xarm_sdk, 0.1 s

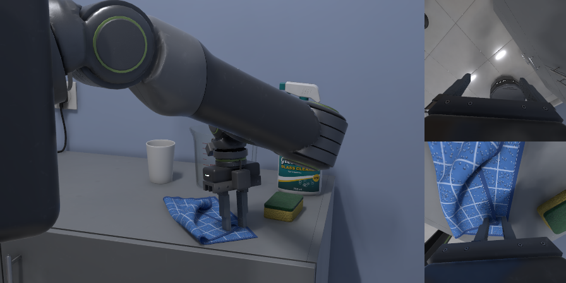R 339 -584 15, -14 0 -99, 2 -100 0, 27. L 640 234 55, 0 0 -100, 0 -100 0, 110. Camera -566 -14 461, 84 -48 -25, -49 -87 1
right.set_servo_cartesian([339.4, -584.3, 14.9, -180.0, 8.2, 1.1])
right.set_gripper_position(211)
left.set_servo_cartesian([640.5, 234.1, 54.7, -179.9, 0.1, 0.1])
left.set_gripper_position(850)

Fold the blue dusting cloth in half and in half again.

right.set_servo_cartesian([339.2, -580.7, 14.4, -180.0, 8.2, 1.1])
right.set_gripper_position(112)
left.set_servo_cartesian([640.6, 234.0, 54.7, -179.9, 0.1, 0.1])
